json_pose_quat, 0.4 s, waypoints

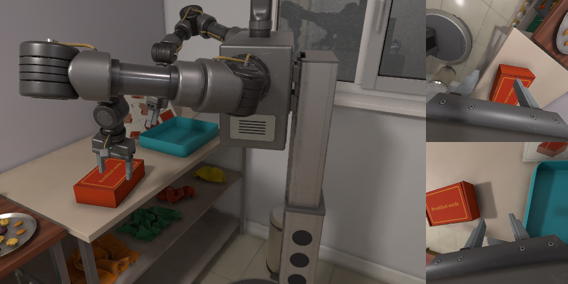R 497 -211 175, 26 17 -95, 2 -98 -17, 50. L 447 194 172, 17 -17 -97, 98 1 17, 76. Base. Camera -33 982 649, 20 -89 -40, -98 -22 -1
{"right": {"position": [0.497, -0.211, 0.175], "rotation": [0.088, -0.988, 0.003, -0.129], "gripper": 0.050}, "left": {"position": [0.447, 0.194, 0.172], "rotation": [0.121, 0.703, 0.701, 0.002], "gripper": 0.076}, "base": [0.000, 0.000, 0.000]}

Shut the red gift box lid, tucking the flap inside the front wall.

{"right": {"position": [0.496, -0.210, 0.175], "rotation": [0.088, -0.988, 0.003, -0.130]}, "left": {"position": [0.446, 0.195, 0.173]}}
